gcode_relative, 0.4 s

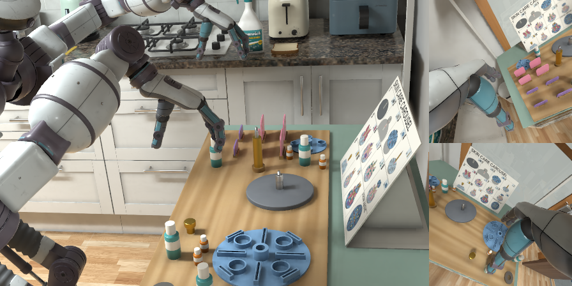R 662 -208 265, 0 0 -100, 100 0 0, 119, tips 21 -14 152, 30 130 154, 6 129 154. L 639 439 264, 0 0 -100, -100 0 0, 119, tips 21 14 152, 34 -130 154, 9 -130 154. Base. Camera 963 -1377 821, -18 89 -42, 98 16 -8

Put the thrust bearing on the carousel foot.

T1 G91 G1 X0.0 Y0.0 Z0.0 A0.0 B0.0 C0.0 S86.4
T1 M100 (index) -7.4 -0.1 -1.1
T1 M100 (middle) 2.1 -68.9 -57.8
